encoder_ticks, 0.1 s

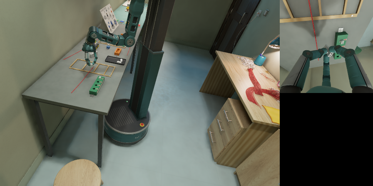R joints 6 -1 110 -19 -91 -118, 397 -28 929, 2 28 -96, -36 90 25, 11, tips 0 -6 152, 15 9 152, -15 9 152. Torso joints 825. Base. Camera 693 1111 1620, -46 -64 -62, -87 46 16
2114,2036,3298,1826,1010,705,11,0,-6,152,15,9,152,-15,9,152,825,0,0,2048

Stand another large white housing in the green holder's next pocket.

2053,2067,3226,1882,1026,628,0,0,-5,150,5,7,148,-5,7,148,825,0,0,2048
